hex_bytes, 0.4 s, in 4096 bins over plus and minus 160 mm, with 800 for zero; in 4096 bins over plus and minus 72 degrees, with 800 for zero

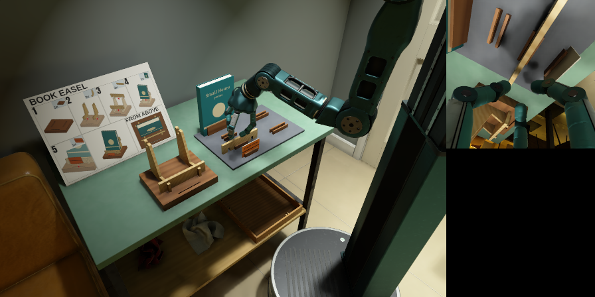R 20 627 854, -25 96 -11, 58 6 -81, 34, tips 0 -25 152, 22 13 152, -22 13 153. Base. Camera 1526, -2 63 77, 100 3 0

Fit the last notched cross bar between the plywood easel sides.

9A778F8047A08557FAC50800800800800800800800800800800800800
